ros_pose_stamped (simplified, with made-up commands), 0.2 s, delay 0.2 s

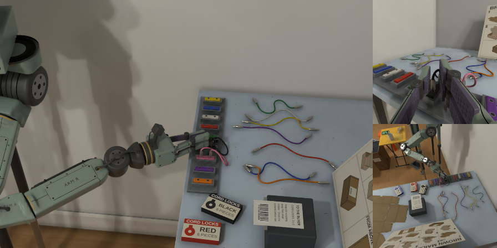R 698 -83 59, 95 31 0, 31 -95 0, 15. Base. Camera 547 -1161 1015, 8 76 -64, 99 -10 0
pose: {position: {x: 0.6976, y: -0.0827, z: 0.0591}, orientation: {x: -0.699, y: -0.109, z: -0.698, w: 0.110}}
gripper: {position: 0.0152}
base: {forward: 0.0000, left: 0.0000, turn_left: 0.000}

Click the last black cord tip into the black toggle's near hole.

pose: {position: {x: 0.6977, y: -0.0834, z: 0.0597}, orientation: {x: -0.699, y: -0.108, z: -0.698, w: 0.110}}
gripper: {position: 0.0074}
base: {forward: 0.0000, left: -0.0002, turn_left: 0.000}
